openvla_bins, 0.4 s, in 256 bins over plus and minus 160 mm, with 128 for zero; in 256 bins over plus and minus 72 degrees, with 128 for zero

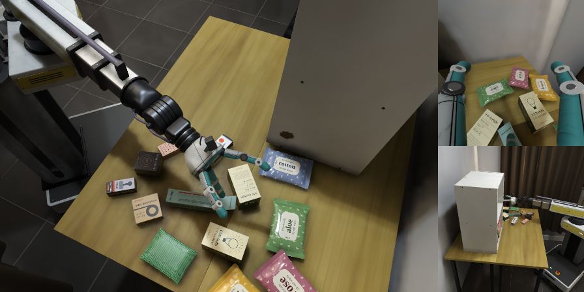R 44 103 699, 70 71 -6, -70 70 13, 142, tips 0 -82 147, 71 41 147, -98 56 127. Camera 1593, 0 -51 -86

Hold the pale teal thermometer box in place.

120 128 131 129 127 129 255 128 128 128 128 128 128 128 128 128
